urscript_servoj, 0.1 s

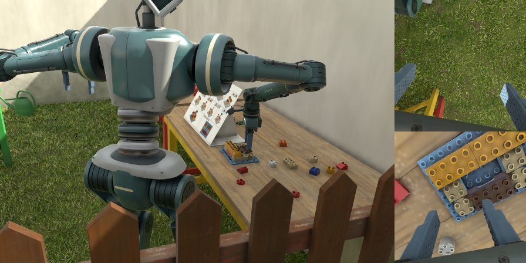R joints 79 56 -109 109 -106 65 -52, 397 -255 81, 0 1 -100, 94 34 1, 56. L joints 108 120 -95 139 92 -104 19, 199 432 283, 0 0 -100, -1 100 0, 110. Torso joints 408. Base. Camera -900 -515 653, 87 33 -37, 36 -93 2
servoj([1.3733, 0.9742, -1.9095, 1.8940, -1.8514, 1.1271, -0.9138]) # right
rq_move(126) # right
servoj([1.8872, 2.1010, -1.6582, 2.4202, 1.6045, -1.8163, 0.3377]) # left
rq_move(0) # left
set_torso([0.408])
set_base([0.000, 0.000, 0.0000])

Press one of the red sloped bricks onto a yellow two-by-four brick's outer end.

servoj([1.3781, 1.0102, -1.9454, 1.9527, -1.8815, 1.1115, -1.2737]) # right
servoj([1.8867, 2.1016, -1.6593, 2.4201, 1.6035, -1.8153, 0.3369]) # left
